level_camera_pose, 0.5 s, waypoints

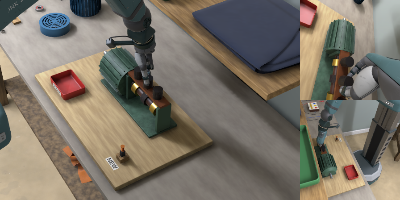R 24 958 1133, 17 91 -39, 12 37 92, 14, tips 16 26 124, 15 67 125, 7 45 63. Camera 1979, 2 68 74, 100 -3 0
R506740533517591461512537592014t500500500i500500500m500500500

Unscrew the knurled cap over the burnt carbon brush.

R506740533506592461525537590018t500496500i500503500
